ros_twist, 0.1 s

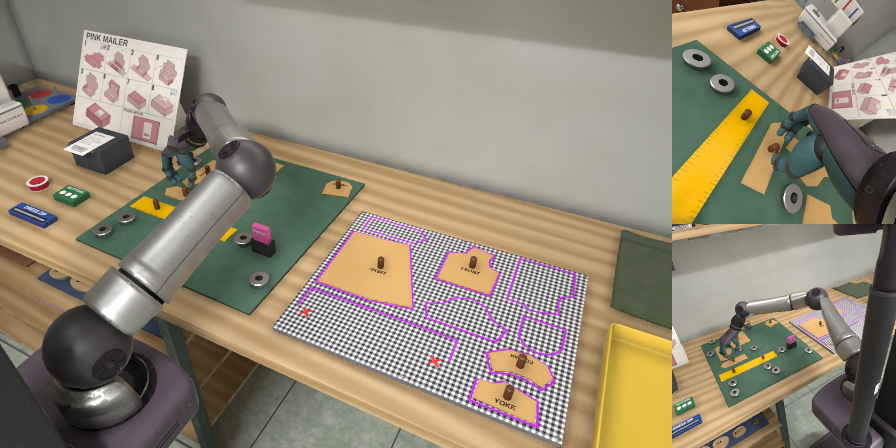R 590 310 59, 0 0 -100, -1 100 0, 31, tips 15 24 124, 24 70 126, 6 69 126, -10 40 66, -21 39 60. Base. Camera -182 -523 746, 70 36 -61, 45 -89 -1

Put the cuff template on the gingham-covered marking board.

twist: {linear: {x: 0.003, y: 0.015, z: -0.062}, angular: {x: 0.00, y: 0.00, z: 0.00}}
gripper: {position: 0.025}
thumb: {thumb_x: 0.003, thumb_y: 0.035, thumb_z: 0.002}
index: {index_x: -0.001, index_y: -0.062, index_z: 0.000}
middle: {middle_x: 0.000, middle_y: -0.061, middle_z: 0.000}
ring: {ring_x: 0.000, ring_y: 0.000, ring_z: 0.000}
little: {little_x: 0.000, little_y: 0.000, little_z: 0.000}
cmd_vel: {linear: {x: 0.000, y: 0.000}, angular: {z: 0.00}}
